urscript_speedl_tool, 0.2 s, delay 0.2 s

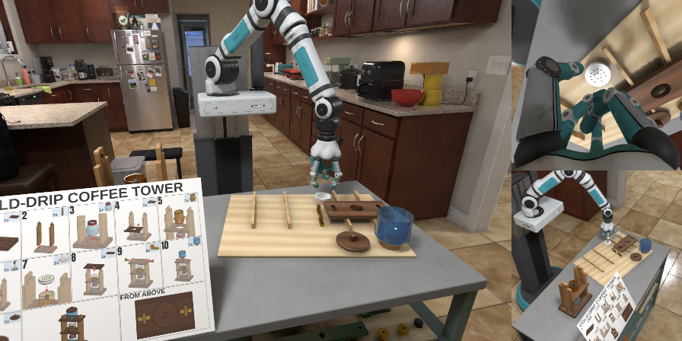R 232 418 946, 0 100 0, -13 0 -99, 74, tips 0 -45 146, -20 7 93, 26 36 146, -26 37 146, 10 3 128. Base. Camera 502, -1 37 93, 100 2 0

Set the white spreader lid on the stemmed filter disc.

speedl(in_tool([0.002, 0.011, 0.108, -0.03, -0.04, 0.16]), a=5)
rq_move(136)
set_thumb([0.000, 0.000, 0.000])
set_index([0.000, 0.000, 0.000])
set_middle([0.000, 0.000, 0.000])
set_ring([0.000, 0.000, 0.000])
set_little([0.000, 0.000, 0.000])
set_base([0.000, 0.000, 0.00])
